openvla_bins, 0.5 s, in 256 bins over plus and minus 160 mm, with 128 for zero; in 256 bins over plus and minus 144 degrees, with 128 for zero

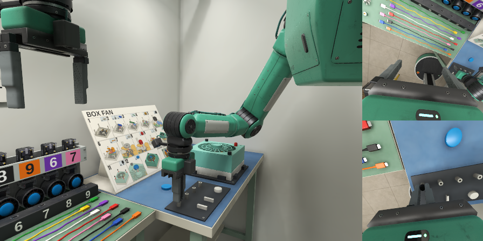R -7 218 640, -1 99 13, 50 -11 86, 13. L -205 -36 356, -1 99 13, 30 -12 95, 110. Base. Camera 336, 1 -99 -13

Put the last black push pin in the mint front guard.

128 120 127 128 128 128 0 128 128 128 128 128 128 255 128 128 128
